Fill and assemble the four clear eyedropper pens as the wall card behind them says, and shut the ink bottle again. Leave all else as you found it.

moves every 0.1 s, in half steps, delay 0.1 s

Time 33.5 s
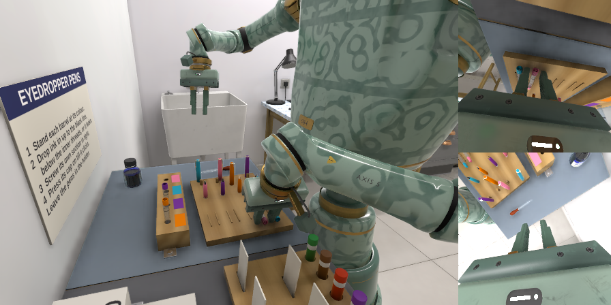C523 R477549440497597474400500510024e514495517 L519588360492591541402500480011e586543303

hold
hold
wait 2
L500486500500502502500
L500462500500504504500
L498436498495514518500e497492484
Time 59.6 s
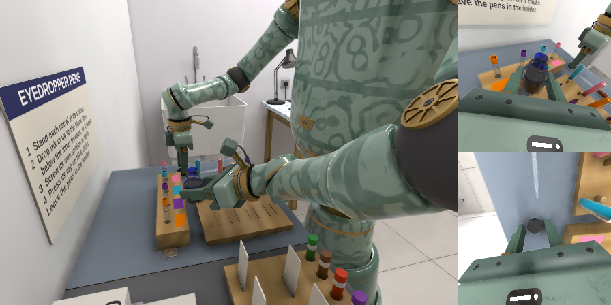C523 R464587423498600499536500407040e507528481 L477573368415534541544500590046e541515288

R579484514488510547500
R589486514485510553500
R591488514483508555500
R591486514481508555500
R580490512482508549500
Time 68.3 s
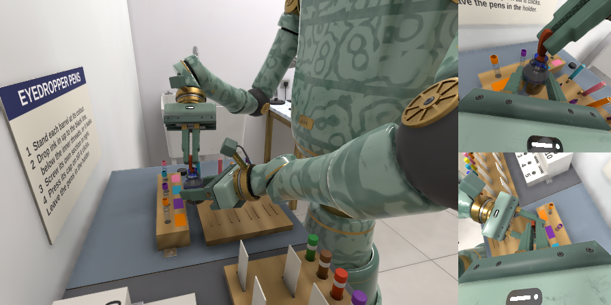C523 R480557368505574433400500493007e521543455 L477574368416535541543500590046e541515288

hold
hold
hold
hold
hold
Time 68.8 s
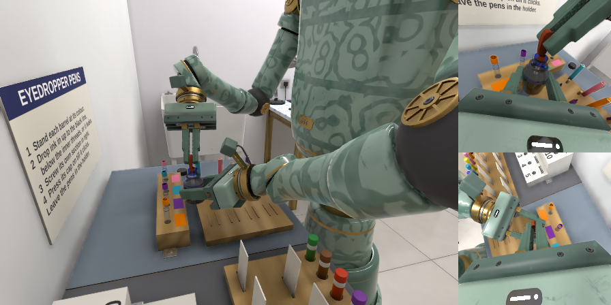C523 R480556368505574433400500493007e521543455 L477573368415534541544500590046e541515288

hold
hold
hold
R500500500500500500504
hold
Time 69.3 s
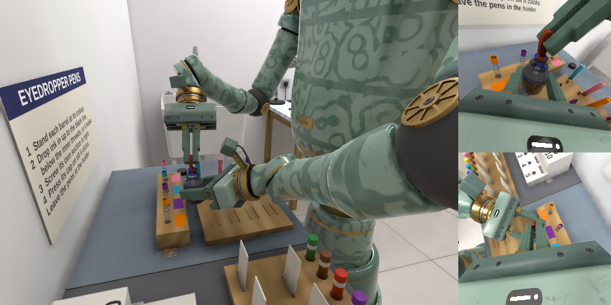C523 R480556368505574433400500493011e521543455 L477573368415534541543500590046e541515288

hold
hold
hold
hold
R502494502
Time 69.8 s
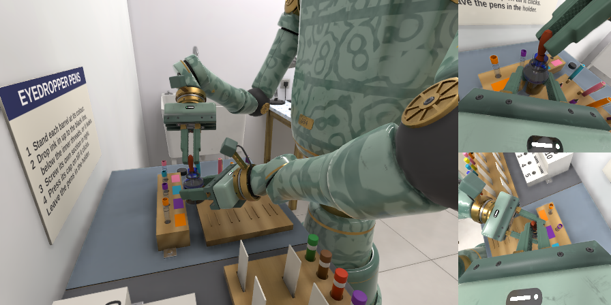C523 R480556368505574433400500493011e521543455 L477573368415534541543500590046e541515288

R502486502
R500472500
R500456500
R500436500
R500422500e456474496
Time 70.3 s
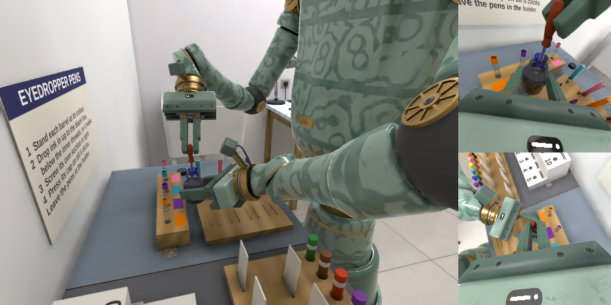C523 R480547368505574433400500493011e516540456 L477573368415534541543500590046e541515288

R500416500e450470494
R498424496e450466492
R483464475e467476472
R468508450e490490449
R461538438e505500440
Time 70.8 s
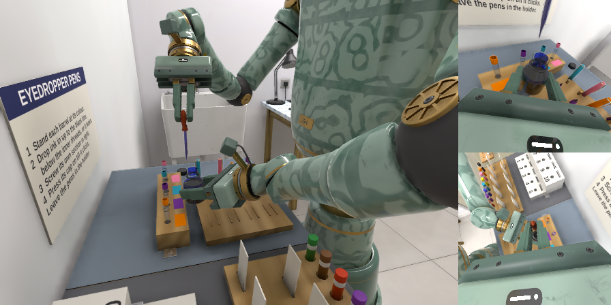C523 R476534363505574433400500493011e506533449 L477573368415534541543500590046e541515288

R461548440500500500500
R470546454
R479538471
R491522486
R498508496
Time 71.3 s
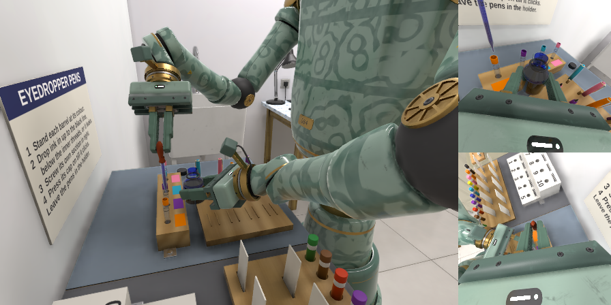C523 R469544352505574433400500492011e507533439 L477573368415534541543500590046e541515288

hold
hold
hold
R500514502
R498528502
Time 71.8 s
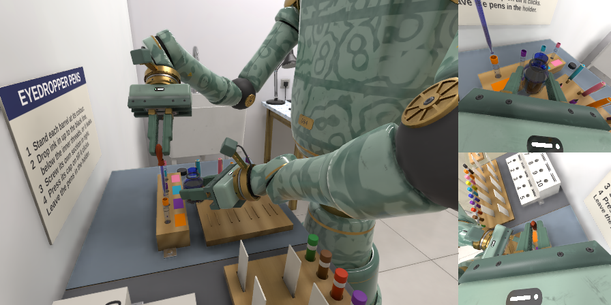C523 R469545352505574433400500493011e508533440 L477573368415534541543500590046e541515288

R498520502
R500506500
hold
hold
hold
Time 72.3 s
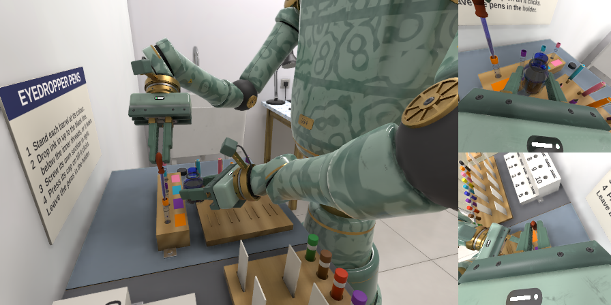C523 R468548352505574433400500493011e509534440 L477573368415534541543500590046e541515288

hold
R502498500500500500497
hold
R500498500500500500497
hold
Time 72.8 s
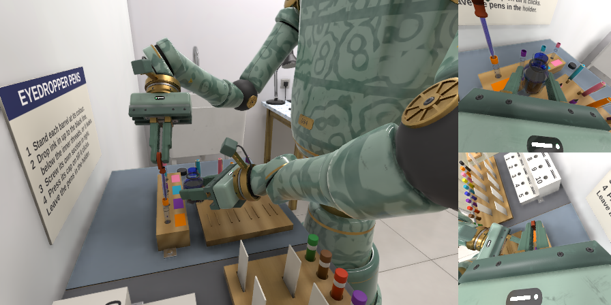C523 R468548352505574433400500493007e509534440 L477573368415534541543500590046e541515288

hold
R502500502
R502490502
R502472502
R510458510
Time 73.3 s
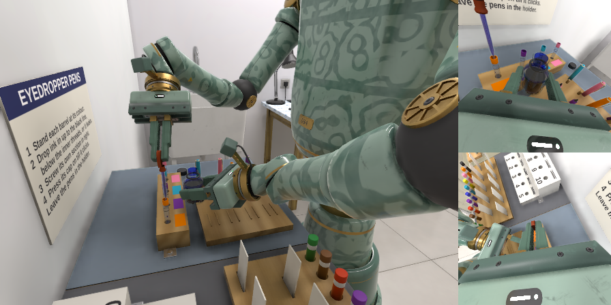C523 R469546352505574433400500493006e508533440 L477573368415534541543500590046e541515288

R521450529e495500520
R532446544
R539442554
R539454554500500500500
R536480548
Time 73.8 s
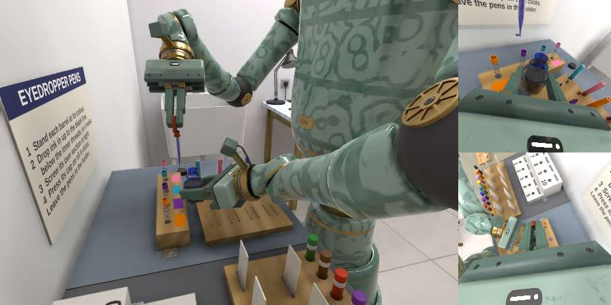C523 R477532364504574433400499493006e506533450 L477573368415534541544500590046e541515288

R524518533
R511556515e543532514
R504580504e556538501
R502584500e556532499
R502576500e546524500
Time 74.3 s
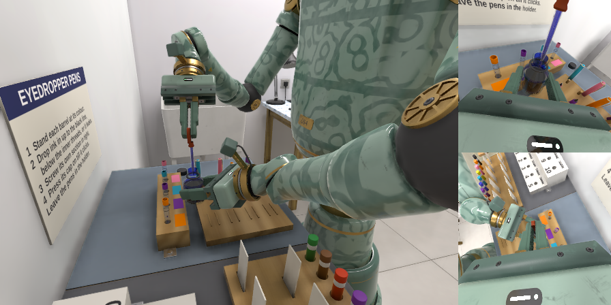C523 R480546368505574433400500493006e517540454 L477573368415534541543500590046e541515288

R502562502e536518502
R500540502
R500516500
hold
hold
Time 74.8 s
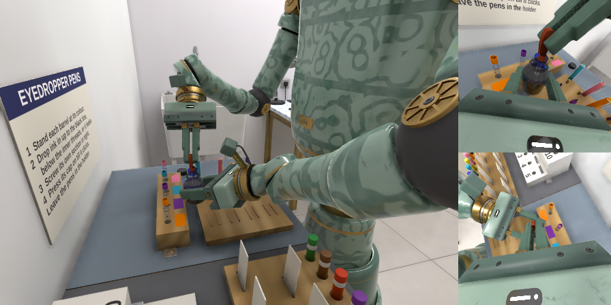C523 R480556368505574433400500493006e522543454 L477573368415534541543500590046e541515288

hold
hold
R500500500500500500505
hold
hold
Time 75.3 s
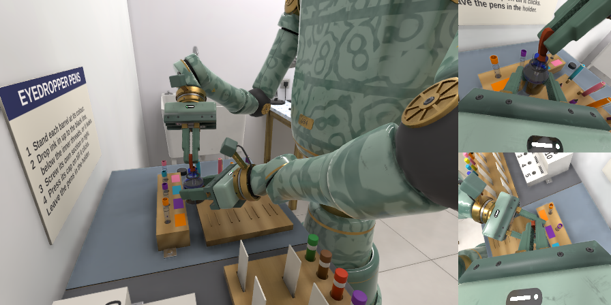C523 R480556368505574433400500493012e522543454 L477573368415534541543500590046e541515288

R502498500
hold
hold
hold
R500494502
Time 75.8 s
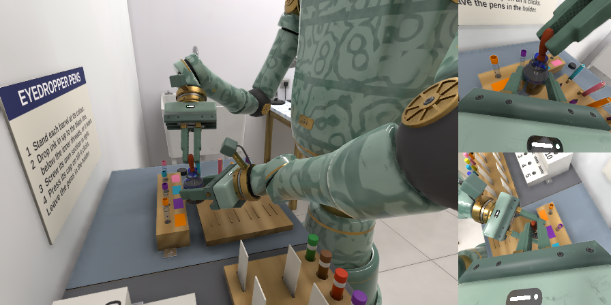C523 R480556368505574433400500493012e522543454 L477573368415534541543500590046e541515288

R500486500
R500472500
R500456500
R500436500
R500422500e456476496
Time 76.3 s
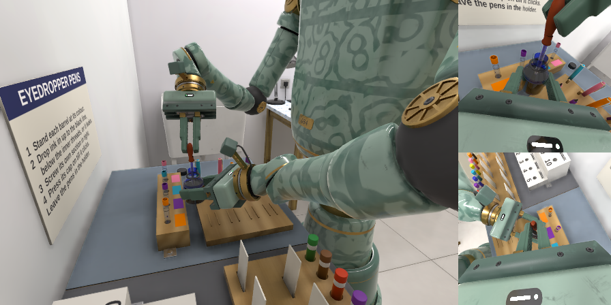C523 R480546368504574433400500493012e516540455 L477573368415534541543500590046e541515288

R500416500e450470494
R498422496e450466492
R483466475
R466514452
R459542440
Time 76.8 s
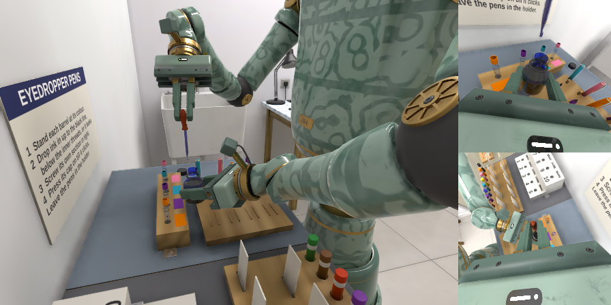C523 R476534363505574433400500493012e507534449 L477573368415534541543500590046e541515288

R461550440
R470548454
R479540471
R491522488
R498508496e508504490
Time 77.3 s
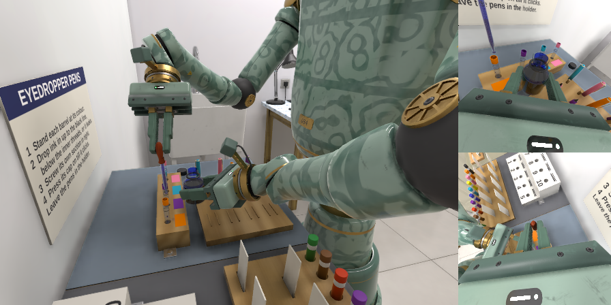C523 R469544352505574433400500493012e508533439 L477573368415534541543500590046e541515288

hold
hold
hold
R498514500
R496524500
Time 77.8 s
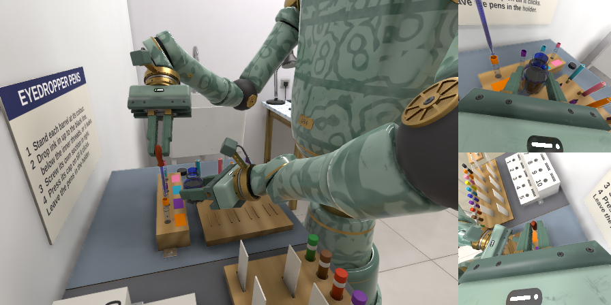C523 R468546352505574433400500493012e509534439 L477573368415534541543500590046e541515288

R498518502
hold
hold
hold
R500500500500500500497
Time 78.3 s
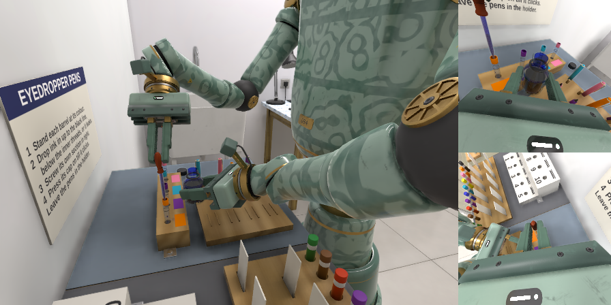C523 R468548352505574433400500493012e510534439 L477573368415534541543500590046e541515288

hold
R502498500500500500497
R502498500
hold
hold
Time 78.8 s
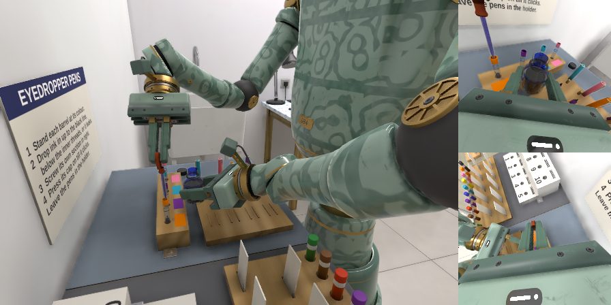C523 R468548352505574433400500493007e510534439 L477573368415534541543500590046e541515288

R500490500500500500497
R502472502
R509458512
R523450529
R534446544
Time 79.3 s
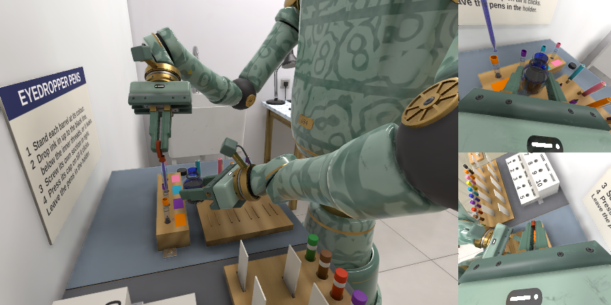C523 R470540355504574433400500493006e508533442 L477573368415534541544500590046e541515288

R540442552
R542454552e496502544
R538480548
R526516533
R513556515
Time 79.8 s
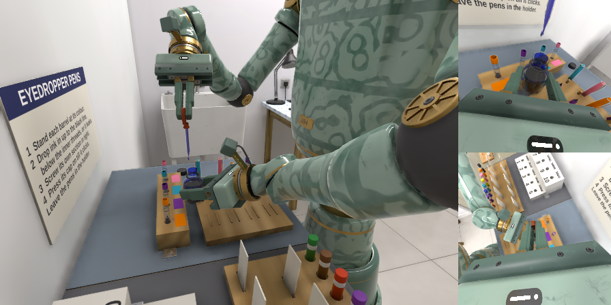C523 R479533367504574433400500493006e509535453 L477573368415534541544500590046e541515288

R504580502e554536501
R502586500e558534497
R502578500e548526498
R502562502e534516500
R502540502e522510501
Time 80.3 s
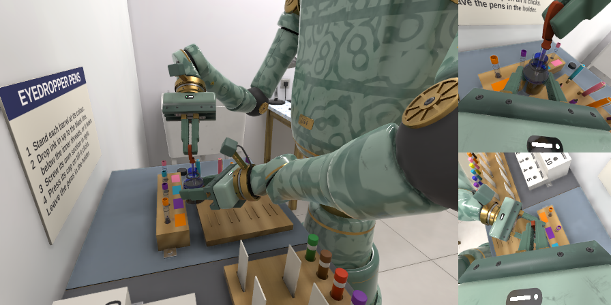C523 R480552368505574433400500493006e520542453 L477573368415534541544500590046e541515288

R500516500
hold
hold
hold
hold
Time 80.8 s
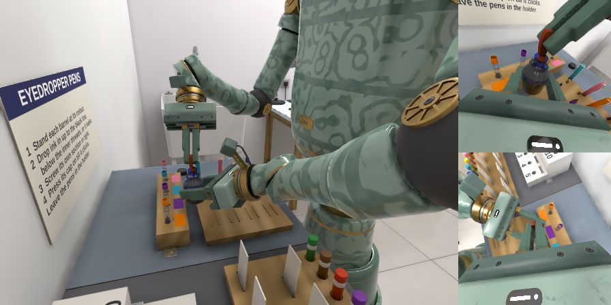C523 R480556368505574433400500493006e523543453 L477573368415534541543500590046e541515288

hold
hold
hold
R500498500500500500506
hold
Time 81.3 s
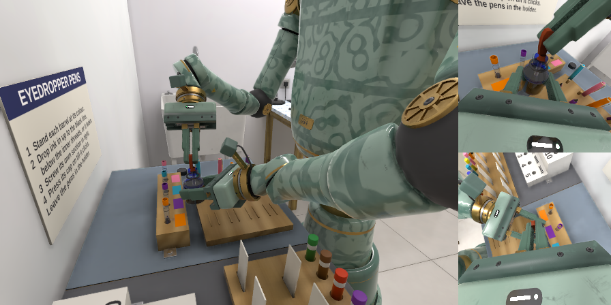C523 R480556368505574433400500493012e522543453 L477573368415534541543500590046e541515288

R502500500
hold
hold
hold
R500494500
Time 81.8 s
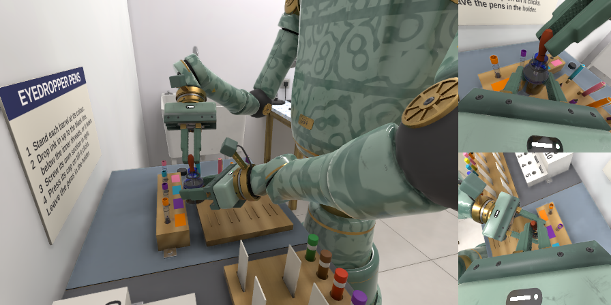C523 R480556368505574433400500493012e523543453 L477573368415534541543500590046e541515288

R500486500
R500470502
R500454502
R502436500
R500422500e456476496
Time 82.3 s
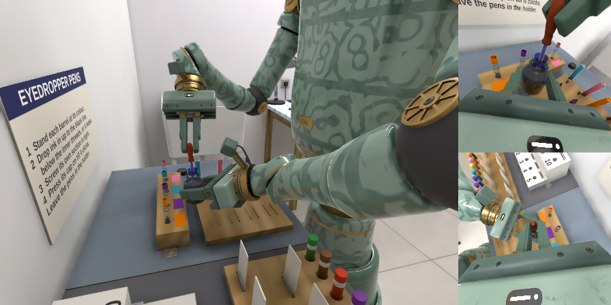C523 R480546368505574433400500493012e517540454 L477573368415534541543500590046e541515288

R500416500e450470494
R496424494e450466492
R481466475e469478472
R466512452
R459542440
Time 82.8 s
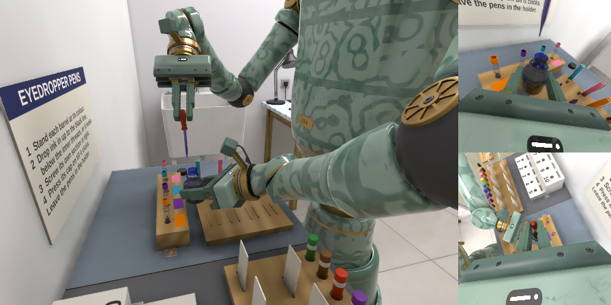C523 R476534363505574433400500493012e507534448 L477573368415534541543500590046e541515288

R459550440
R468546454498500502500
R477538471
R489524485500500502500
hold
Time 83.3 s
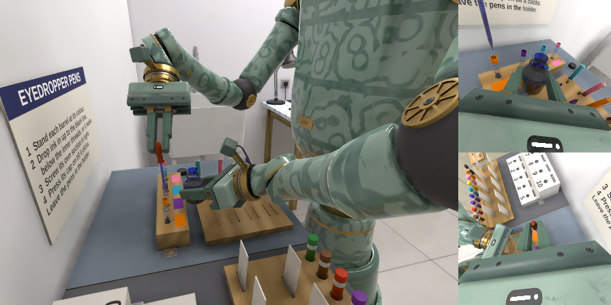C523 R468544352505574433400500492012e508533438 L477573368415534541543500590046e541515288

hold
hold
hold
R500514502
R500526502
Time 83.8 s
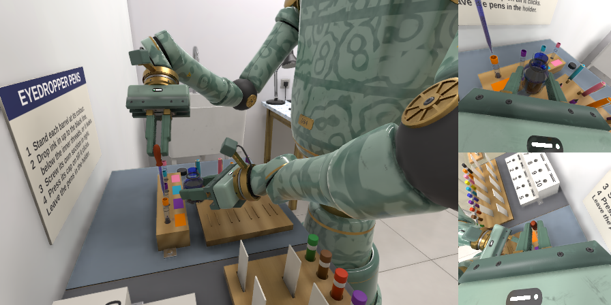C523 R468546352505574433400500492012e509534438 L477573368415534541543500590046e541515288

R500518502
hold
hold
hold
R502500500500500500497
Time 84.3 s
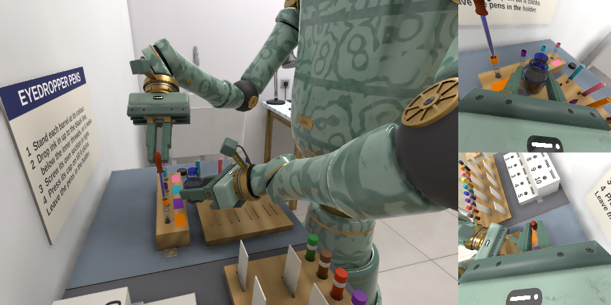C523 R468548352505574433400500492012e510534439 L477573368415534541543500590046e541515288

R502500500500500500506
hold
R500498500500500500506
hold
R500498500500500500506
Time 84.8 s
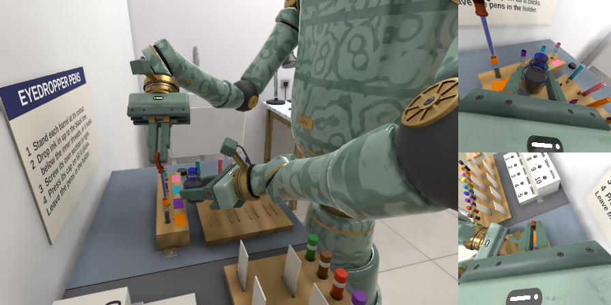C523 R468548352505574433400500492007e510534439 L477573368415534541543500590046e541515288

hold
hold
R502500500500500500506
hold
R502490500e502500494
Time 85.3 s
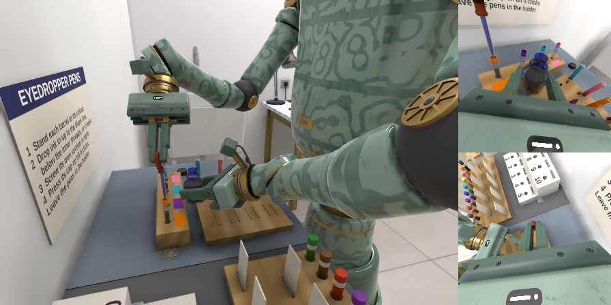C523 R468548352505574433400500492007e510534439 L477573368415534541543500590046e541515288

R502472502
R509458512
R523450529
R534446544
R542442552
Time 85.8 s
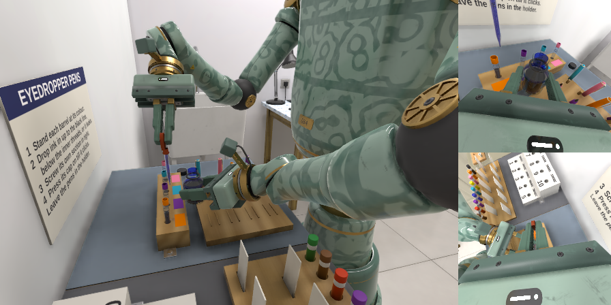C523 R472537357504574433400499493007e508534443 L477573368415534541544500590046e541515288

R542454552
R538480548e506508542
R526518533
R513556515500500498500
R504580504
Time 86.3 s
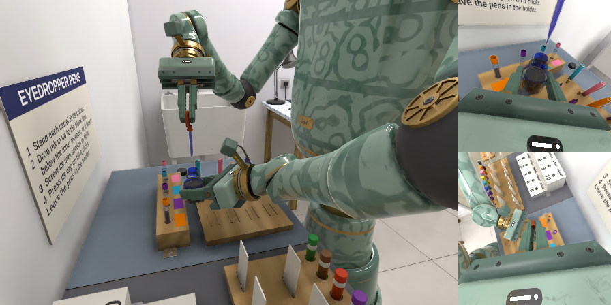C523 R480537368505574433400500492007e512537453 L477573368415534541544500590046e541515288

R500588500e560534497
R500578500
R502562500
R502540502
hold
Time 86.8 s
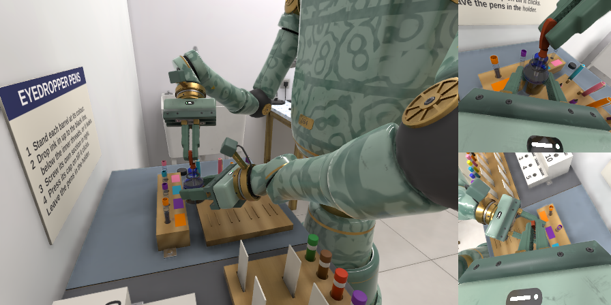C523 R480556368505574433400500493007e523543452 L477573368415534541543500590046e541515288

R500502500
hold
hold
hold
hold
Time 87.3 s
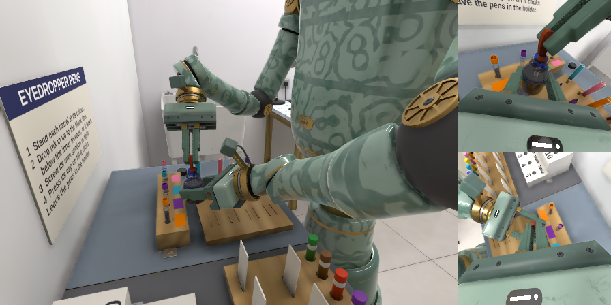C523 R480556368505574433400500493007e523543452 L477573368415534541543500590046e541515288

R502496500
hold
hold
hold
hold
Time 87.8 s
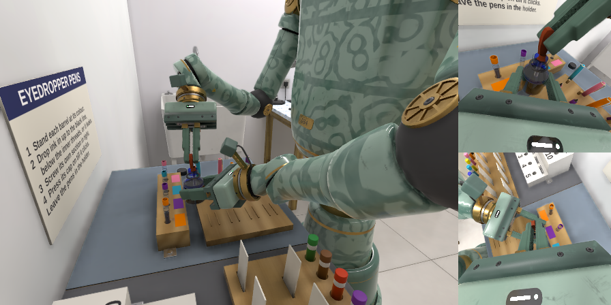C523 R480556368505574433400500493007e523543453 L477573368415534541543500590046e541515288

hold
hold
R500500500500500500510
R500500500500500500503
hold
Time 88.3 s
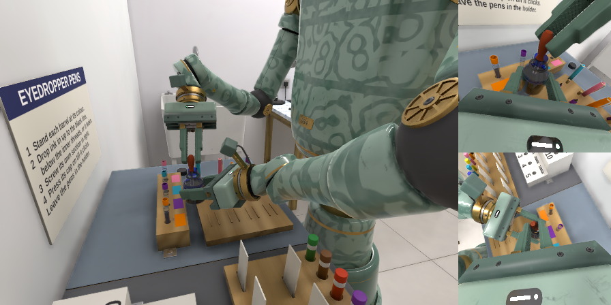C523 R480556368505574433400500493015e523543452 L477573368415534541543500590046e541515288

hold
hold
hold
hold
R502494502
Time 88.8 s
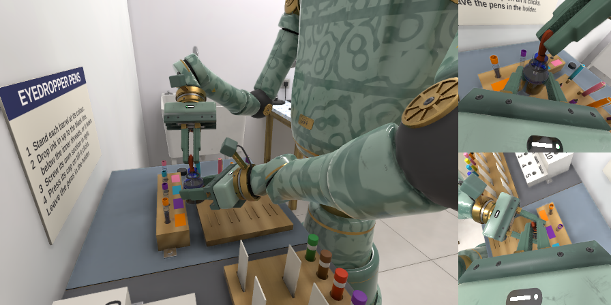C523 R480556368505574433400500493010e523543452 L477573368415534541543500590046e541515288

R502486502
R500472500
R500456500e480490495
R500436500e468484496
R500420500e454476498
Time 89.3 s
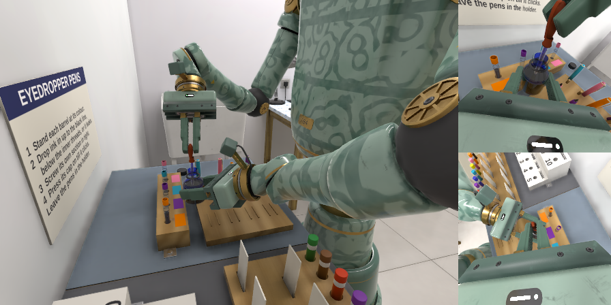C523 R480546368505574433400500493010e518541452 L477573368415534541543500590046e541515288

R500414502e446468499
R498422496e448466495
R481466473e467478474
R464514452e492492452
R457542440
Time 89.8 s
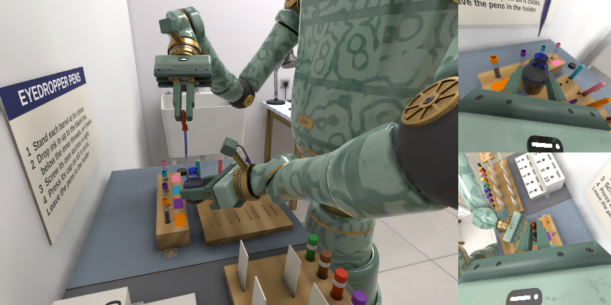C523 R476534363505574433400500493010e508534447 L477573368415534541543500590046e541515288

R459552442
R468548456
R477538471
R489522485
R496508496
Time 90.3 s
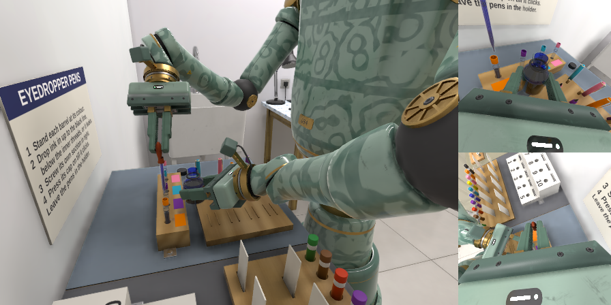C523 R468544352506574433400501492010e509534437 L477573368415534541543500590046e541515288

hold
hold
hold
R502514500
R504524500
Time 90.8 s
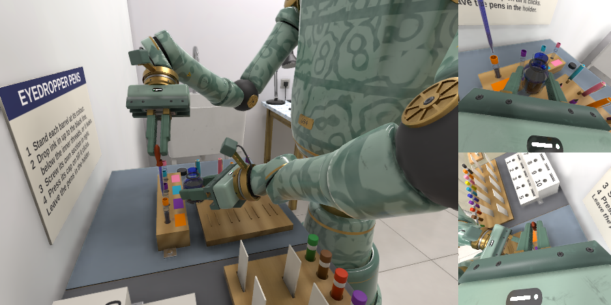C523 R468546352505574433400500493010e510534437 L477573368415534541543500590046e541515288

R504518500
hold
hold
hold
R500500500500500502497
